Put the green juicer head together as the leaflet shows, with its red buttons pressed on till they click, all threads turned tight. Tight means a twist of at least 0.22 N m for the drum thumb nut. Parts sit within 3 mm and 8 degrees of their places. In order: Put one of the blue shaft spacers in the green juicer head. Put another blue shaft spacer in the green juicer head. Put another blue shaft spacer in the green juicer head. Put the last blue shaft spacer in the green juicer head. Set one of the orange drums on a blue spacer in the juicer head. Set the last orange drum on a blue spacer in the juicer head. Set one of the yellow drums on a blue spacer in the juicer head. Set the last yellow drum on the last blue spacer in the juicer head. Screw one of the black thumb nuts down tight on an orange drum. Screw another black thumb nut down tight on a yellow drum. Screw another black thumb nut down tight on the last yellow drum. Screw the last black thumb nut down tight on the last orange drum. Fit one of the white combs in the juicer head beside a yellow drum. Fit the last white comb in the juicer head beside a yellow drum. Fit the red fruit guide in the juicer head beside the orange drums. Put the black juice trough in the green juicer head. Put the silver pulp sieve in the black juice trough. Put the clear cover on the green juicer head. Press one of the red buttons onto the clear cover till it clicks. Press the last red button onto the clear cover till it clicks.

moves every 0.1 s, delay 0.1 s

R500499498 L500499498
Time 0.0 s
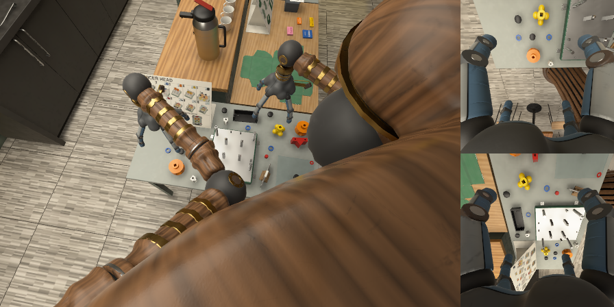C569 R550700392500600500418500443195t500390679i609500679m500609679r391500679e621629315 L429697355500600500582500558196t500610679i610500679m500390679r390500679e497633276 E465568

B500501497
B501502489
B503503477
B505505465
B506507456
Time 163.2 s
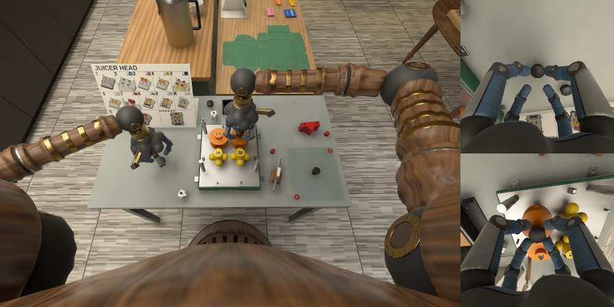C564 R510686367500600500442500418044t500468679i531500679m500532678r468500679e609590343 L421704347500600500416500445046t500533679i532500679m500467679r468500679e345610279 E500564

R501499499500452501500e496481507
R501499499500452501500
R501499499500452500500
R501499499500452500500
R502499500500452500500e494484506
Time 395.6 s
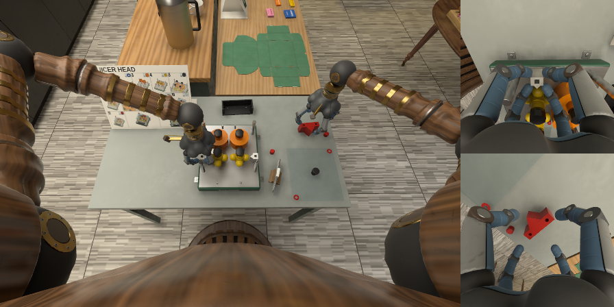C564 R597699391500600500490500599104t500438679i561500679m500562679r438500679e647602302 L469695344500600500430500571039t500529678i529500679m500471678r471500679e379571340 E500564

L499496499t500501500
Lt500501500r499500500
Li501500500
R499500499 L499498499
R499506499 L499490499t500501500m500499500
R500513498 L499481499
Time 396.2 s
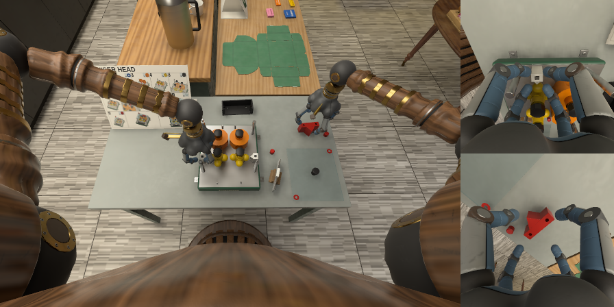C564 R597699391500600500490500599104t500438679i561500679m500562679r438500679e647603302 L469692344500600500430500571041t500530678i530500679m500470679r469500679e379569340 E500564

R500521498 L497471499
R499525498 L491466499e490471495
R499519499 L472477499e476474484
R499509499 L453491500e463481472
R498502499 L443501500e461484467
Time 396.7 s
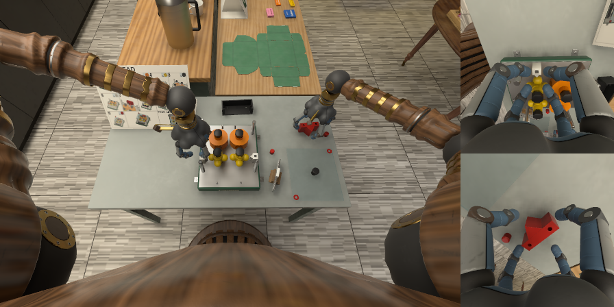C564 R597711390500600500490500599104t500438679i561500679m500562679r438500679e643608302 L460679344500600500430499571042t500531678i531500679m500469679r469500679e368557332 E500564

L441506499e464486466
L442507500e465489464
R500500499 L442507500500500500500e469487464
L443508500e474488466
L443507500e477488467
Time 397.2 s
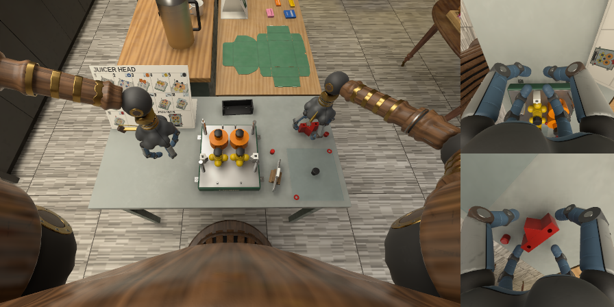C564 R597711391500600500490500599104t500438679i561500679m500562679r438500679e644608302 L429682345500600500430500571042t500531678i531500679m500469679r469500679e350549312 E500564

L444507500e479493467
L446507500e476506461
L454507500e480510466
L464506499e489505479
L477506500e493507487
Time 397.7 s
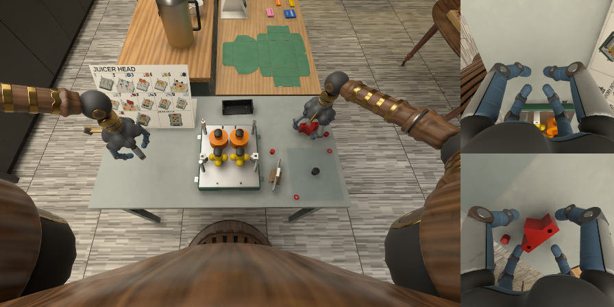C564 R598710391500600500490500599104t500438679i561500679m500562679r438500679e645608303 L401687345501600500430501571042t500531678i531500679m500469679r469500679e339549293 E500564

L487506500e495512491
L495504499
hold
L500499499
hold
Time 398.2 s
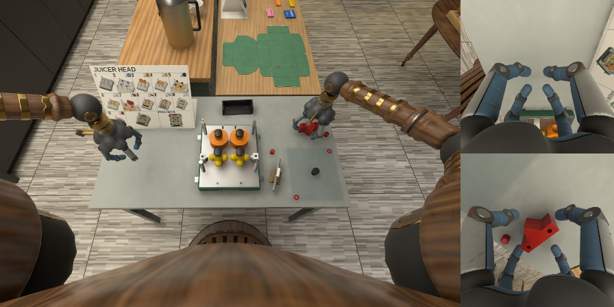C564 R597711391500600500490500599104t500438679i561500679m500562679r438500679e644608303 L395689345500600500430500571042t500531678i531500679m500469679r469500679e337552290 E500564

hold
hold
L501499499
L502499499
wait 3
Rt500477500i494500502r506500502
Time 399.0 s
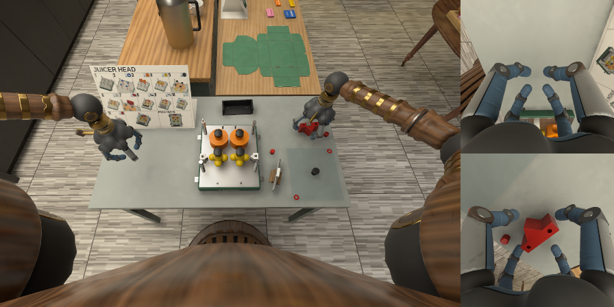C564 R597711391500600500490500599104t500438679i561500679m500562679r438500679e644608303 L396689345500600500430500571042t500531678i531500679m500469679r469500679e337552290 E500564

hold
Rt500477499i494500502
Rt500477496i494500502r506500502
Rt500477495i494500502r506500502
Rt500480495i494500502r506500502
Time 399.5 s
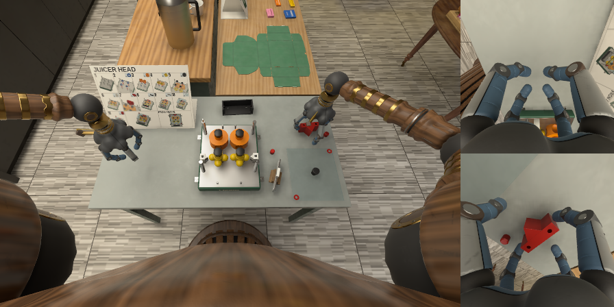C564 R597711391500600500490500599141t500401676i554500682m500562679r445500682e644608303 L396689345500600500430500571042t500531678i531500679m500469679r469500679e337552290 E500564

Rt500486497i494500502r506499502
Rt500490498i494500502r506499502
Rt500492498
Rt500492498i493501501r506499501
Rt500492498i491501500r508499501
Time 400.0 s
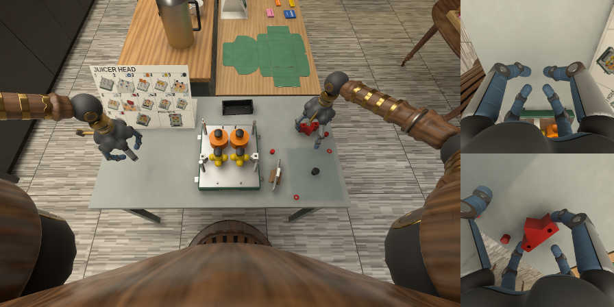C564 R597710391500600500490500599159t500383672i552500686m500562679r446500685e644608303 L396689345500600500430500571042t500531678i531500679m500469679r469500679e337552290 E500564

Rt500493498
R501499499t500493497r509499499
R501495499
R500488499
R500477499 L500499499
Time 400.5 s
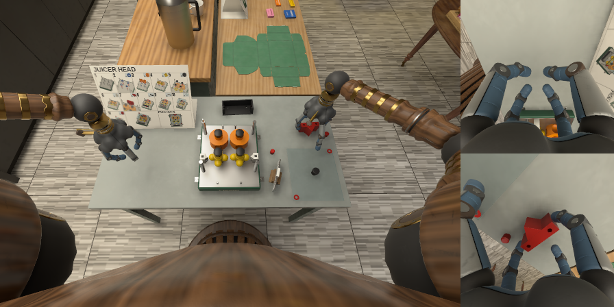C564 R597707390500600500490500599169t500374669i552501687m500562679r447499687e645607302 L396689345500600500430500571042t500531678i531500679m500469679r469500679e337552290 E500564

R498469499e506484504
R488465498500501500500e504483508
R475465497e498487513
R458469497500501500500e491491519
R445474497e483497525
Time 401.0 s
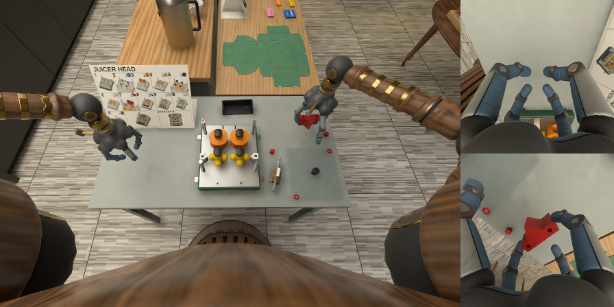C564 R586690390500600501491499600169t500373669i552501687m500562679r447499687e646599307 L395689345500600500430500571042t500531678i531500679m500469679r469500679e337552290 E500564

R440477496499501500500e478499529
R440477497500502500500e476498530
R441477496500502500500e474497531
R441476496e471497531
R441476496500501501500e467497532
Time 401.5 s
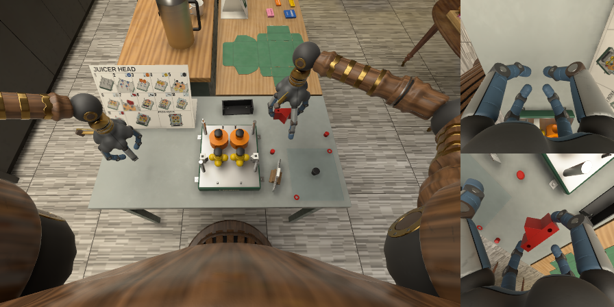C564 R553678388501600500494500600169t500373669i552501687m500562679r447499687e633598322 L396689345500600500430500571042t500531678i531500679m500469679r469500679e337552290 E500564

R441478496500502501500e465495532
R441482496e462497531
R441487497500501501500e458500529
R441502496500502501500e454507525
R443518496e452513521
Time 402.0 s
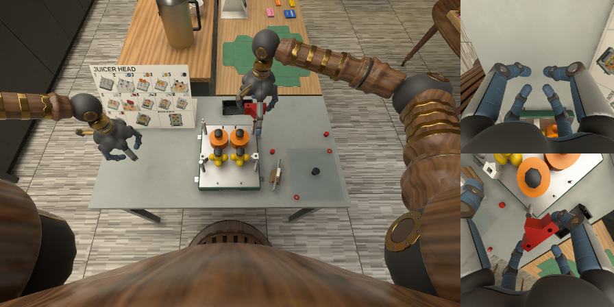C564 R516672387501600500498500600169t500373669i552501687m500562679r447499687e612597338 L396689345500600500430500571042t500531678i531500679m500469679r469500679e337552290 E500564

R449527496500501500500e455516515
R456530496501501501500e460516510
R471531497
R486530498501500501500
R497522499
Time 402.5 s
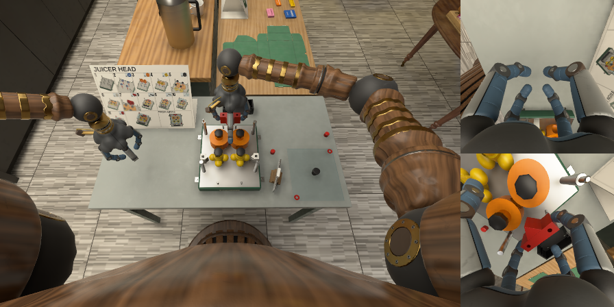C564 R499687386501600500499500600169t500373669i552501687m500562679r447499687e594606343 L396689345500600500430500571042t500531678i531500679m500469679r469500679e338552290 E500564

R501513499
R502506499
hold
R501499499
hold
hold
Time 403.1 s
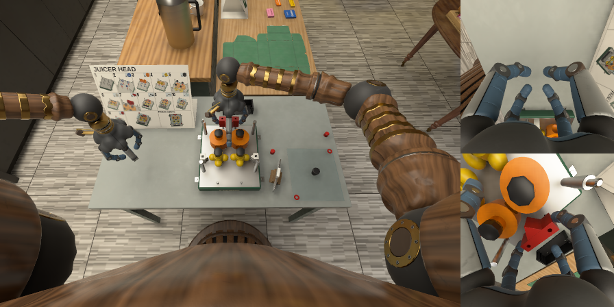C564 R499691386500600500499500600169t500373669i552501687m500562679r447499687e593608342 L396689345500600500430500571042t500531678i531500679m500469679r469500679e338552290 E500564

hold
R502499499
R503499499
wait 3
R501500499
R501502499499499500500
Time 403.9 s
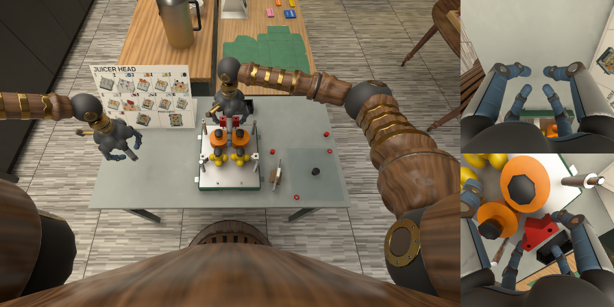C564 R499691386500600500499500600169t500373669i552501687m500562679r447499687e594608342 L396689345500600500430500571042t500531678i531500679m500469679r469500679e338552290 E500564

R500504499499498500500
R500504498
R501504498
R501504499
R501504499e498500501
